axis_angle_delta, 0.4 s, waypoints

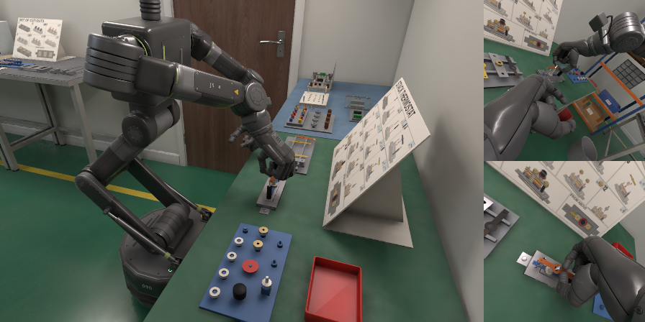R 512 -288 46, -14 -5 -99, 99 -10 -13, 0, tips 17 35 107, 19 54 108, 6 44 68, -10 41 61, -21 40 55. L 367 -153 70, -42 -88 -21, -90 43 0, 19, tips 15 -23 125, 15 -71 125, 6 -44 74, -10 -40 66, -21 -39 60. Base. Camera 628 -962 491, -25 83 -50, 95 30 1

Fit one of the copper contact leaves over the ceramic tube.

right position: 0.0 0.1 -0.2; rotation: -1.00 0.06 -0.01 6.2; gripper: 0.0; thumb: 0.1 0.2 -0.1; index: 0.0 -0.2 -0.1; middle: 0.0 0.0 0.0; ring: 0.0 0.0 0.0; little: 0.0 0.0 0.0
left position: 0.0 0.0 0.0; gripper: 2.0; thumb: 0.0 0.0 0.0; index: -0.1 0.0 0.0; middle: 0.0 0.0 0.1; ring: 0.0 -0.1 0.0; little: 0.0 0.0 0.0
base: 0.0 0.0 0.0
